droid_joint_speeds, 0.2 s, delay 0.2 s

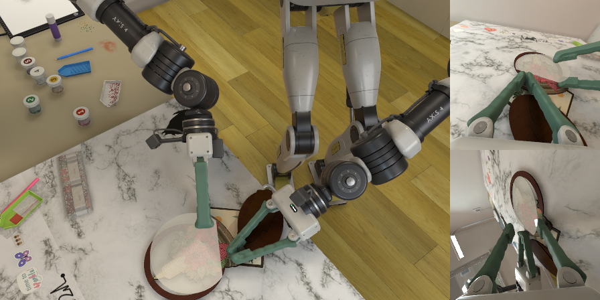R joints 23 72 -29 129 10 -47 -21, 549 -433 50, 82 -3 -57, -57 2 -82, 51. L joints 87 -19 -90 43 -3 -1 -123, 618 -380 23, 35 -87 -34, -93 -38 1, 0. Torso joints 349. Camera 965 -436 801, -61 7 -79, 11 99 0

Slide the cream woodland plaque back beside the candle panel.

[0.68, -0.04, -0.01, -0.05, -1.46, 0.02, 1.03, 0.22, 0.00, 0.00, 0.00, 0.00, 0.00, 0.00, 0.00, 1.00, 0.001]
